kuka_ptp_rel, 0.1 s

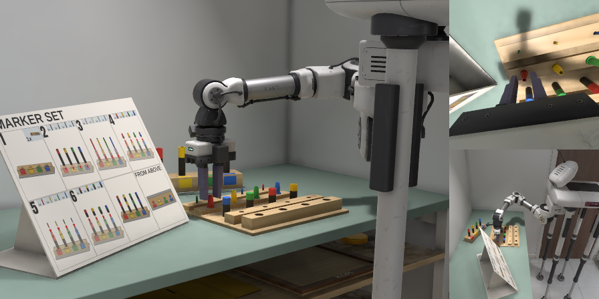R joints 48 101 -89 119 -79 85 -109, 653 91 50, -1 1 -100, -1 -100 -1, 27. Torso joints 565. Base. Camera -597 1136 429, 74 -65 -17, -66 -76 1

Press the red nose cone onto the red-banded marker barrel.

PTP_REL {A1 -0.03, A2 -0.15, A3 -0.26, A4 -0.06, A5 -0.24, A6 -0.14, A7 -0.06}
